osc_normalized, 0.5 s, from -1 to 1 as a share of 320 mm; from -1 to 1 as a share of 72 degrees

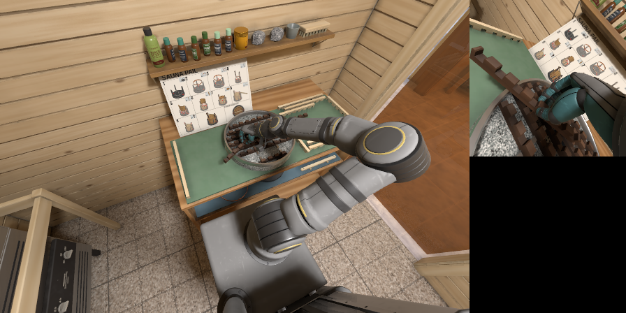R 440 -93 113, 13 8 -99, 90 42 15, 8, tips 13 28 104, 20 48 106, 5 49 105. Base. Head -22 56. Camera 5 132 721, 51 -21 -83, -37 -93 0

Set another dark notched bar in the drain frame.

[-0.134, -0.242, -0.014, -0.006, 0.011, -0.213, 1.00, 0.000, 0.000, 0.000, 0.000, 0.000, 0.000, 0.000, 0.000, 0.000, 0.000, 0.000, 0.000, 0.000, 0.000]
